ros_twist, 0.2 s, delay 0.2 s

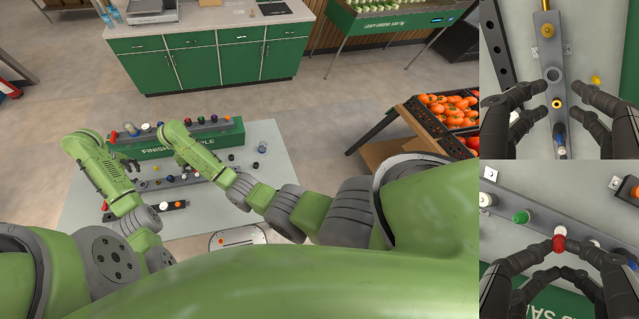R 458 151 949, 0 0 -100, -42 91 0, 9, tips 18 -12 146, 18 13 146, -18 7 144, -18 -5 143. L 451 411 971, 1 0 -100, 99 -12 1, 28, tips 18 22 147, 18 -22 146, -18 -22 146, -18 21 146. Base. Head -10 62. Camera 97 -8 1632, 46 -9 -88, -18 -98 0

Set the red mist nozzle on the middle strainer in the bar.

right_twist: {linear: {x: -0.001, y: 0.001, z: -0.015}, angular: {x: 0.00, y: 0.00, z: 0.00}}
right_gripper: {position: 0.000}
right_thumb: {thumb_x: 0.000, thumb_y: 0.000, thumb_z: 0.000}
right_index: {index_x: 0.000, index_y: 0.000, index_z: 0.000}
right_middle: {middle_x: 0.000, middle_y: 0.000, middle_z: 0.000}
right_ring: {ring_x: 0.000, ring_y: 0.000, ring_z: 0.000}
left_twist: {linear: {x: 0.000, y: 0.000, z: 0.000}, angular: {x: 0.00, y: 0.00, z: 0.00}}
left_gripper: {position: 0.028}
left_thumb: {thumb_x: 0.000, thumb_y: 0.000, thumb_z: 0.000}
left_index: {index_x: 0.000, index_y: 0.000, index_z: 0.000}
left_middle: {middle_x: 0.000, middle_y: 0.000, middle_z: 0.000}
left_ring: {ring_x: 0.000, ring_y: 0.000, ring_z: 0.000}
cmd_vel: {linear: {x: 0.000, y: 0.000}, angular: {z: 0.00}}
head: {pan: 0.00, tilt: 0.00}
